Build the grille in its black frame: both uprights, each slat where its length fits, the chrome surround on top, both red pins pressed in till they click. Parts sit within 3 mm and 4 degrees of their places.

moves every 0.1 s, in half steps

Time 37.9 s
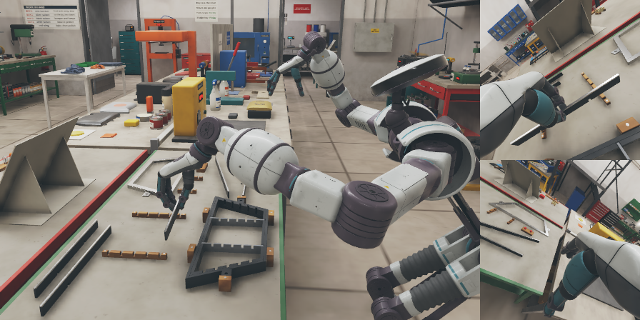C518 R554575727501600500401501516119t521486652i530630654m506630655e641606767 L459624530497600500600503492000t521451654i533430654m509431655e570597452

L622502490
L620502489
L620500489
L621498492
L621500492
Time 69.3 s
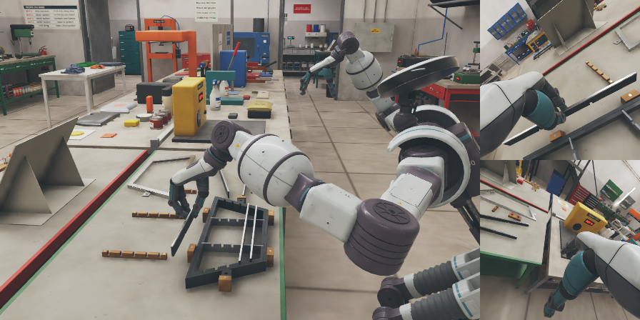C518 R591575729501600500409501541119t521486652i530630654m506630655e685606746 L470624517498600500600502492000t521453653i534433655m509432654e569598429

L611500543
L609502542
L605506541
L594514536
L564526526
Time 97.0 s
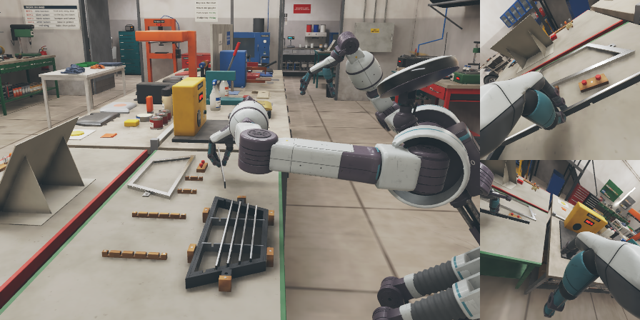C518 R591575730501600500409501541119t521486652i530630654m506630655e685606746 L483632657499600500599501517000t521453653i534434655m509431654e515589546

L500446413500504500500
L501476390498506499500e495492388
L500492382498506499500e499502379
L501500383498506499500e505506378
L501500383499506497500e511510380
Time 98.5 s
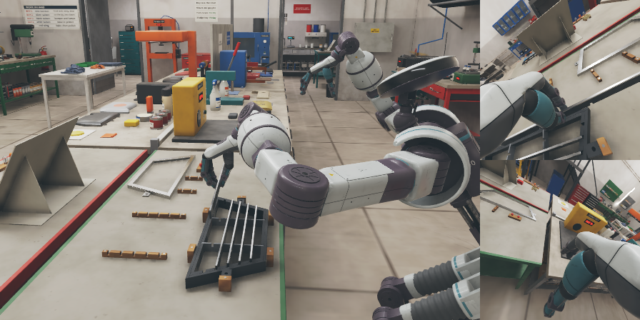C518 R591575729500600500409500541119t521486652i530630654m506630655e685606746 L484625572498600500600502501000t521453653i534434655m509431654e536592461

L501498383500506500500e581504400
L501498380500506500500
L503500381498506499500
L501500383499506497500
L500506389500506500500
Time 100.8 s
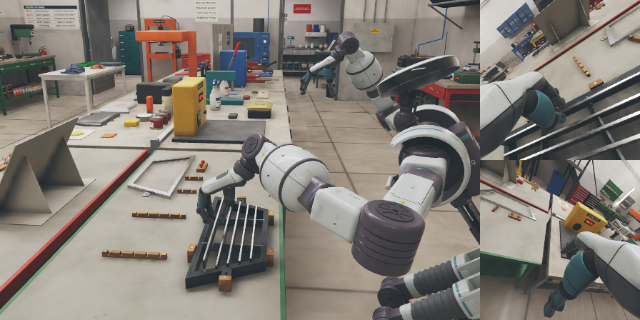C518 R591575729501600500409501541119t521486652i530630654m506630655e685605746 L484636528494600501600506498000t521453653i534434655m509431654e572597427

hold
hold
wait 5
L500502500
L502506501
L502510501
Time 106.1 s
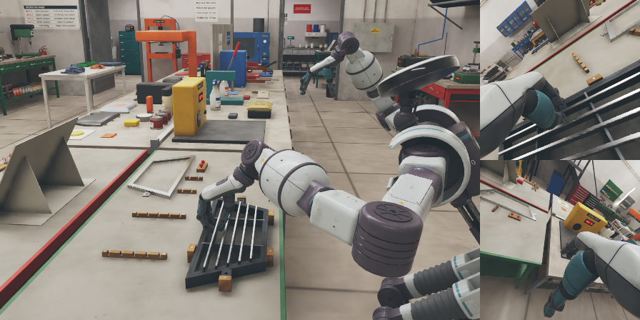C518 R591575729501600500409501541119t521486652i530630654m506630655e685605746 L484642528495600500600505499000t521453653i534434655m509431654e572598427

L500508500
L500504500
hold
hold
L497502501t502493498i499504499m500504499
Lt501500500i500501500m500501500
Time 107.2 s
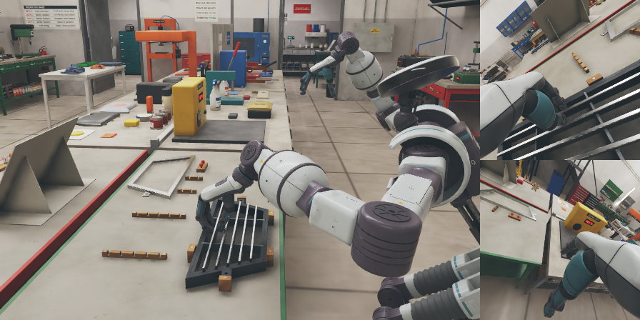C518 R591575729501600500409501541119t521486652i530630654m506630655e685605746 L484642528495600500600505499005t521456654i534432655m509430655e571598428

L498446503t500506500i500492500m500494500
L494428523t500504500m500496500
L486426546
L475450577t501499500
L468480599e408490569
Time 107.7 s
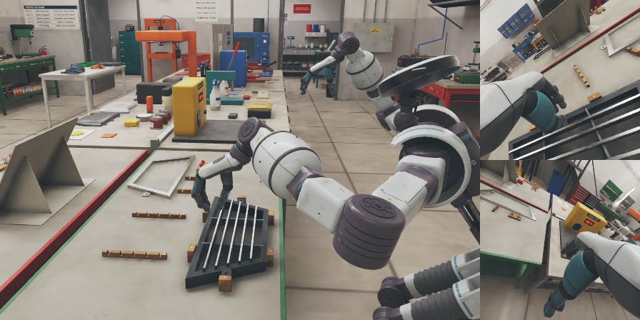C518 R591575729501600500409501541119t521486652i530630654m506630655e685605746 L481626536494600500600506499016t521460653i534424655m509424654e562597434

L466500612499502497500
L464498611
L467500610
L467502610500502500500
L467502610
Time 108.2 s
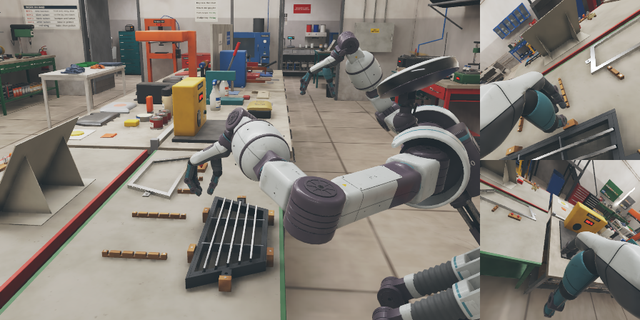C518 R591575729501600500409501541119t521486652i530630654m506630655e684606746 L473626564496600500600504498015t521459653i534424655m509424654e539595456

L465502609500502500500
L465502609500502500500e442490594
L465500609500502500500
L465498609502502501500
L468502609
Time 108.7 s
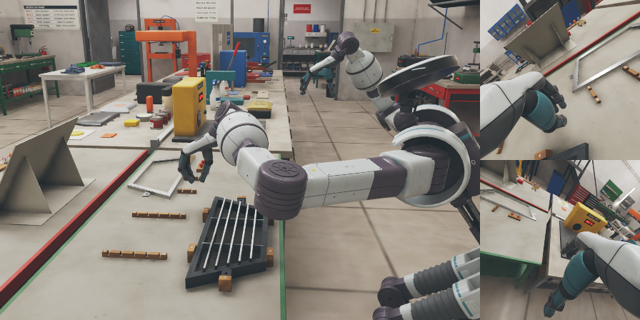C518 R591575729501600500409501541119t521486652i530630654m506630655e685605746 L464626592498600500600502496015t521459653i534424655m509424654e524594481

L465502609502502501500
L465500609500502500500e467490603
L465500609500502500500
L466498608502502501500
L466502608502502501500
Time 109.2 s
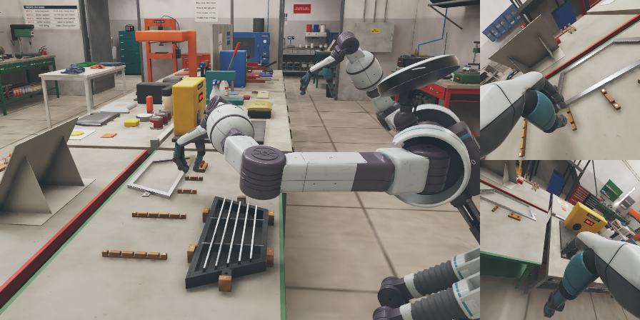C518 R591575729501600500409501541119t521486652i530630654m506630655e685605746 L455626619499600500600501495015t521459653i534424655m509424654e516593508

L464500608502502501500e486492611
L465500609502502501500e491490614
L465500609502502501500e498492611
L465500609502502501500e503494618
L466506605502502501500e509496617
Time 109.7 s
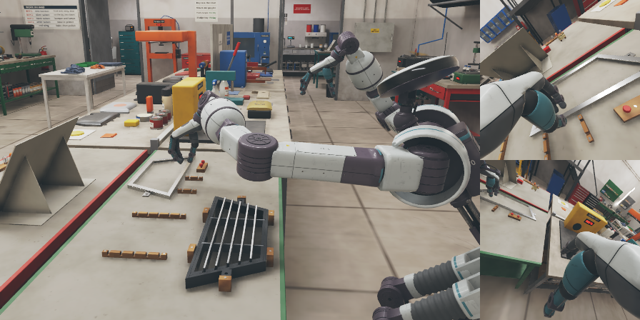C518 R591575729501600500409501541119t521486652i530630654m506630655e685606746 L447626647501600500600499493015t521459653i534424655m509424654e514591538

L470524595e512506604
L474548579e514520584
L482562548e508528549
L490556522
L496538502
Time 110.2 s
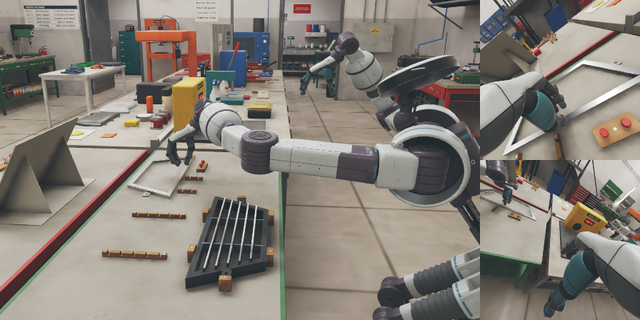C518 R591575730501600500409501541119t521486652i530630654m506630655e685605746 L441637664501600500600499493015t521459653i534424655m509424654e517595557

L498518499502502501500
L499506497
L500502500500500500500
hold
hold
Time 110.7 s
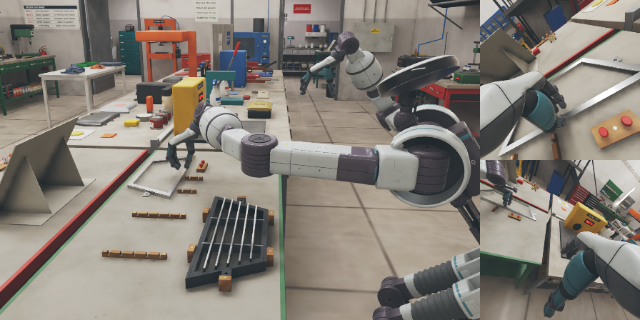C518 R591575729501600500409501541119t521486652i530630654m506630655e685605746 L441639664500600500600500492015t521459653i534424655m509424654e516597557

hold
L499514497t500503500i499498500m500497500
L501528498t500506500i499494500m500494500
L501538498t500508500i500492500m500492500
L500530500
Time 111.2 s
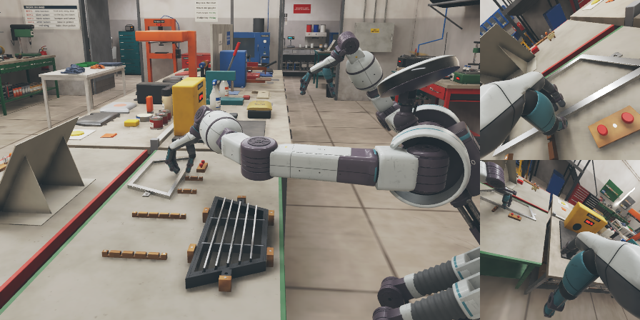C518 R591575729501600500409501541119t521486652i530630654m506630655e685605746 L441644664500600500600500492028t521466653i534417655m509417654e516599556

L500520500
L500510500
hold
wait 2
L500502500
L500504500501502503500
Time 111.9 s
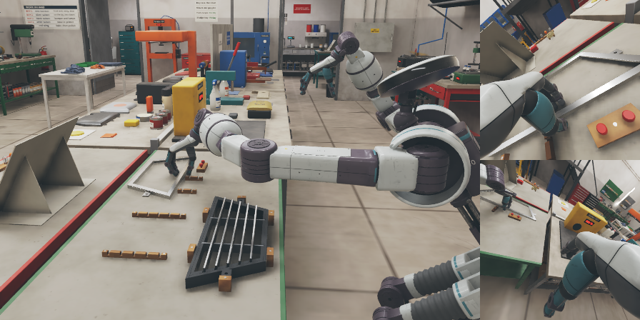C518 R591575729501600500409501541119t521486652i530630654m506630655e685605746 L441646664500600500600500492032t521468653i534416655m509416655e516601556

hold
L500504500
Lt500501500
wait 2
Lt500501500
Li500500499
Lt500499500i500503499m500502500
Lt500495500i500506500m500505500
Li500504500
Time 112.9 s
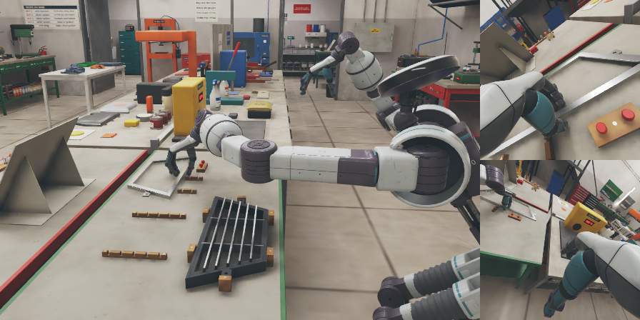C518 R591575729501600500409501541119t521486652i530630654m506630655e685605746 L441647664499600501600501491029t521467653i534419654m509418655e516601555

Lt500495500i500504500m500505500
L498504499t500495500i500505500m500505500
Lt500495500m500505500
Lt500495500i500505500m500505500
Lt500494500i500505500m500505500
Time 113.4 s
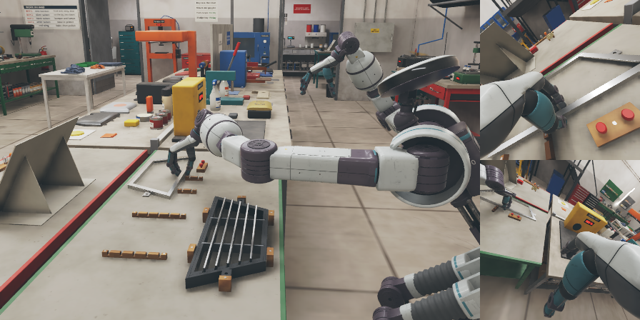C518 R591575729501600500409501541119t521486652i530630654m506630655e685605746 L441647664499600501600501491016t521461654i534425655m509425655e516601555

Lt500494500i500505500m500505500
Lt501493498i499502499m500502499
Lt502482494i498507497m500507496
L498502499t503472489i497512495m499512493
L498496499t503470488i498514495m499514493
L498480499t503470488i498515494m499515493
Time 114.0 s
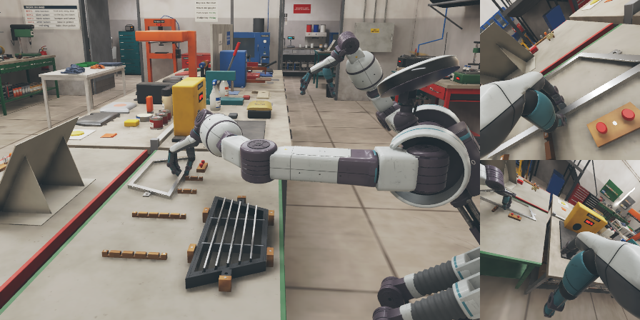C518 R591575729501600500409501541119t521486652i530630654m506630655e685605746 L441647664499600501600501491010t521458653i533428654m509427654e516601555

L500458500
L500426500m498515493
L501402498e503448502
L504392486500508500500e499444483
L509398472500518500500e495452461
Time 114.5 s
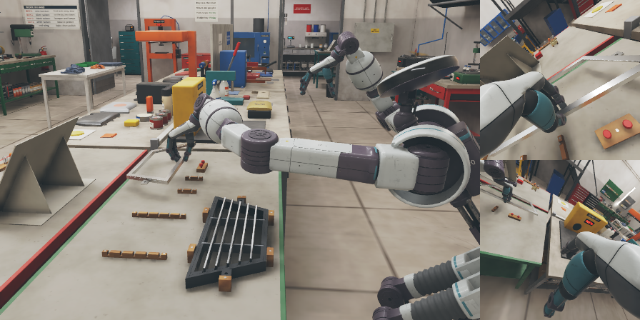C518 R591575730501600500409501541119t521486652i530630654m506630655e685605746 L442628663499600501599501490010t521457653i535427655m509427655e516592555

L511434455500530500500
L511468445500536500500
L512496438500540500500
L514500440500540500500
L517500439501540498500
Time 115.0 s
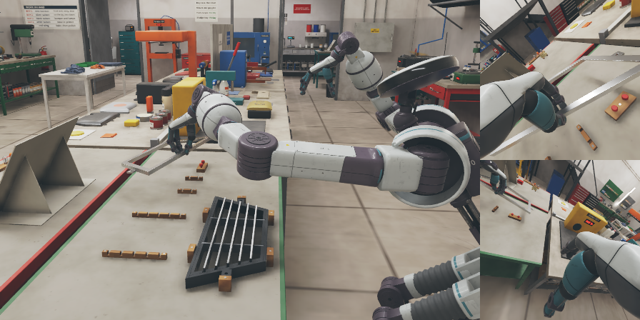C518 R591575729501600500409501541119t521486652i530630654m506630655e685606746 L445620650499600500592501461010t521457653i535427655m509426655e514591535

L517498439501540498500e500514413
L515500438501540498500e504512416
L514500440500540500500
L514502440501540498500
L516502441501540498500
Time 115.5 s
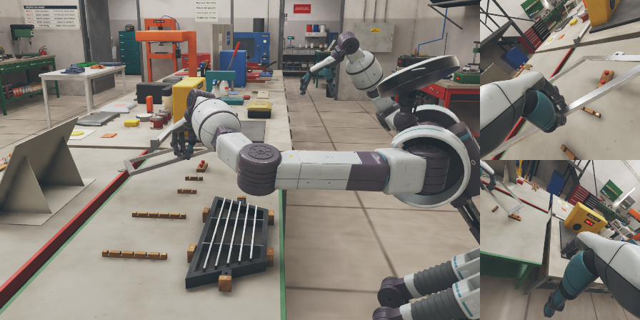C518 R591575729501600500409501541119t521486652i530630654m506630655e685606746 L449619635499600500573501432010t521457653i535427655m509426655e515595515

L514500440501540498500t504472489i496516494m499517491
L515500438501540498500
L515500438501540498500
L517502439501540498500e511514452
L516500441500540500500e512508453
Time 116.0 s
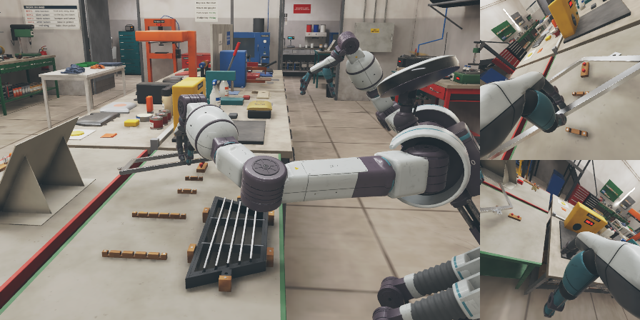C518 R591575729501600500409501541119t521486652i530630654m506630655e685605746 L453619620499600501545501411010t522457653i533427655m510427655e517599501

L516500441500540500500
L516502441501540498500
L514502440499540497500
L514502440499540497500
L516500441499540497500
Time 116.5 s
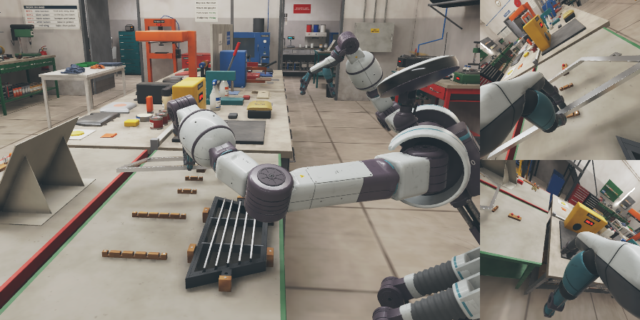C518 R591575729501600500409501541119t521486652i530630654m506630655e685606746 L457619604498600501512501401010t522457653i533427655m510427655e520602492

L517500439501540498500
L517500439502540497500
L514500440502540497500e507502483
L516502441501540496500
L514500440499540497500
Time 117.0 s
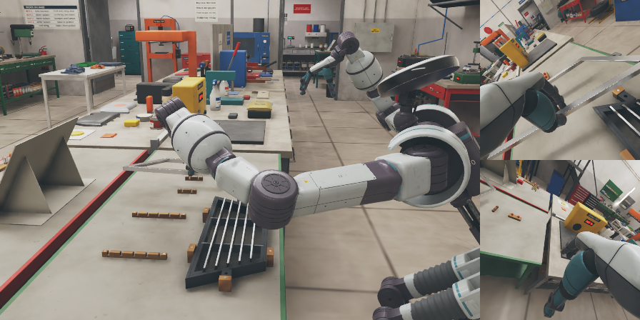C518 R591575729501600500409501541119t521486652i530630654m506630655e685605746 L461619589499600502477502403010t522457653i533427655m510427655e522604487

L516502441501540496500
L516502441501540496500
L514502440501540496500
L514500440501540496500
L516500441501540496500e499494497
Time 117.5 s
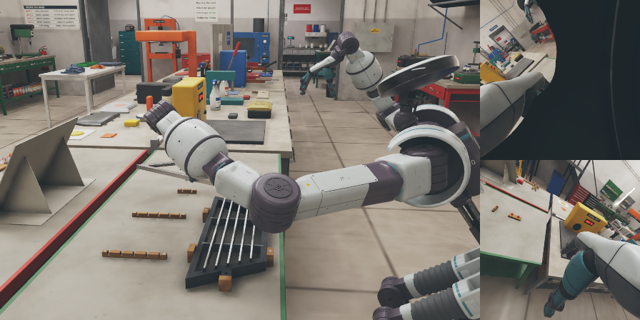C518 R591575729501600500409501541119t521486652i530630654m506630655e685605746 L465619574502600503445504416010t522457653i533427655m510427655e523605484

L516502441499540497500e502494494
L516502441499540497500t503473490m498517491e502492494
L516500441501540496500e503488492
L516500441501540496500e506480487
L515500442501540496500e506460484
